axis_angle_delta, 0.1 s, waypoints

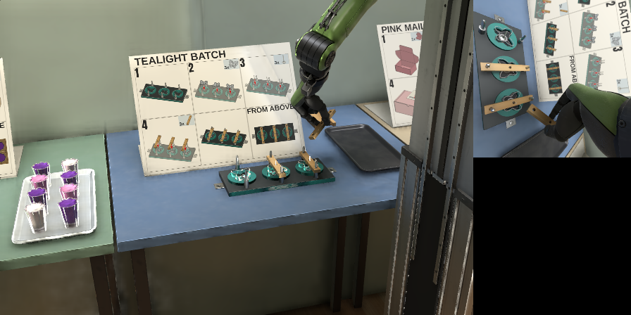R 0 -402 117, -57 0 -82, 45 -83 -32, 5, tips 15 33 124, 15 61 125, 7 44 71, -10 40 63. Base. Camera 512 788 648, -22 -87 -44, -97 25 -3

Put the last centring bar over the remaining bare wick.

position: 1.4 1.4 -0.2; rotation: 0.51 -0.27 0.82 5.6; gripper: 0.2; thumb: 0.0 0.2 0.0; index: 0.0 -0.2 0.0; middle: 0.0 0.0 0.1; ring: 0.0 0.0 0.0
base: 0.0 0.0 0.0
